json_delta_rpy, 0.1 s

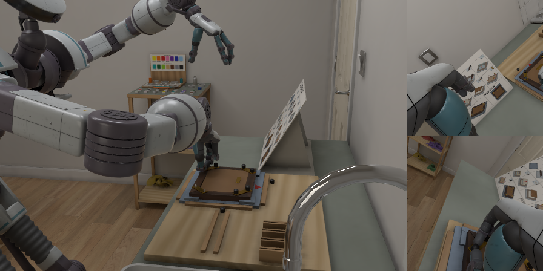R 594 185 50, 0 2 -100, 26 97 2, 1, tips 24 42 133, 27 71 136, 9 56 81. L 553 475 371, 0 0 -100, -97 25 0, 119, tips 21 14 152, 30 -130 154, 6 -130 154. Base. Camera 855 -1153 574, -19 94 -29, 98 19 -2

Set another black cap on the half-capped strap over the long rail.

{"right": {"grip": 0.00, "thumb": {"thumb_x": 0.0, "thumb_y": -1.0, "thumb_z": 1.0}, "index": {"index_x": 0.0, "index_y": 1.0, "index_z": 1.0}}}
